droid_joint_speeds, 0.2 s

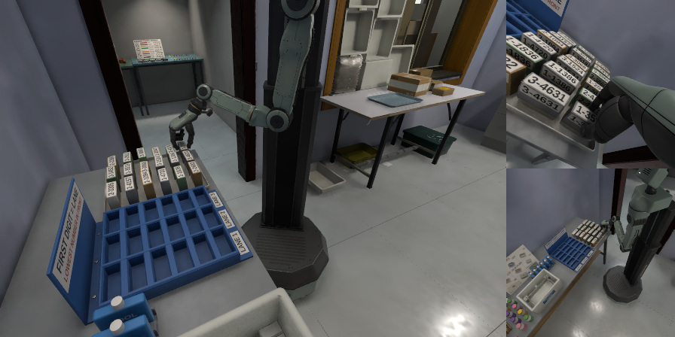R joints 101 1 108 27 -78 -40, 97 -482 76, 3 -6 -100, 52 -85 7, 16, tips 19 32 149, 20 82 150, 8 52 89, -13 48 80. Torso joints 730. Base. Camera 1047 -25 587, -84 -12 -54, -13 99 -1

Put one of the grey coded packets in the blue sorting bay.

[0.00, 0.00, 0.02, 0.00, -0.01, 0.01, 1.00, 0.005, 0.057, -0.010, 0.011, -0.049, -0.014, 0.000, 0.000, -0.020, 0.000, 0.000, -0.021, 0.000, 0.000, 0.000, 0.00]
